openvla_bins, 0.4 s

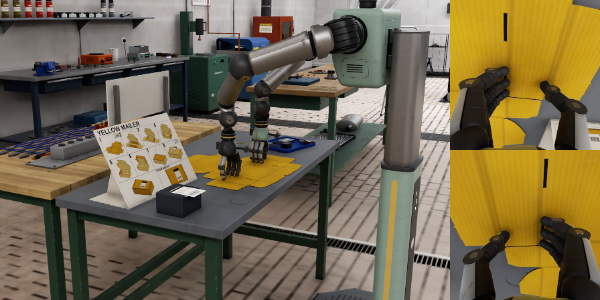R 166 36 2503, 0 97 24, -50 21 -84, 53, tips 0 -36 145, 23 34 147, 0 34 146, -23 33 146. L 13 99 2249, 0 97 25, -49 22 -85, 52, tips 0 35 145, 23 -35 147, 0 -34 146, -23 -35 147. Base. Camera 661, 0 -97 -24

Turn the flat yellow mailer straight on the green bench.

119 128 129 129 120 126 102 128 128 128 128 128 128 128 128 128 128 128 128 129 129 124 128 121 126 111 128 130 129 128 128 128 128 128 128 128 128 128 128 128 128
